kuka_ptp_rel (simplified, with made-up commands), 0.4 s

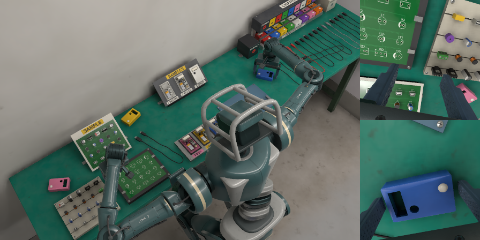R joints 107 80 -113 74 94 -85 50, 416 -584 20, 0 0 -100, 84 55 0, 104. L joints 125 90 -104 129 -91 101 -142, 344 392 133, 22 14 -97, -1 99 14, 60. Torso joints 264. Base. Camera -417 558 1474, 49 -33 -81, -60 -80 -3

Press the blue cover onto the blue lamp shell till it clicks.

R: GRIP(76.9)
